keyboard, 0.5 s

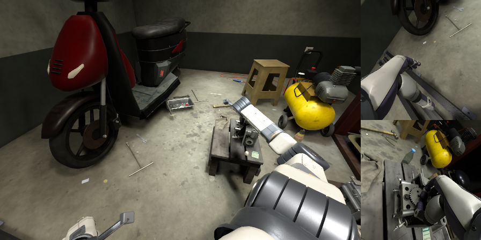R 374 550 691, 7 100 4, 77 -8 63, 3, tips 18 33 106, 19 58 108, 6 44 64, -10 41 57, -22 41 52. L -238 541 144, 0 100 0, 69 0 -72, 96, tips 15 12 123, 21 -106 124, 4 -106 125, -13 -107 122, -28 -104 102. Base. Camera 888, 0 59 81, 100 0 0

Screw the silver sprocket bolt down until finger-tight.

R> a1 w2 k1 q23 l1 z3 thumb 0 1 -1 index 0 1 0 middle 0 0 2 ring 0 -1 2 little -1 0 1
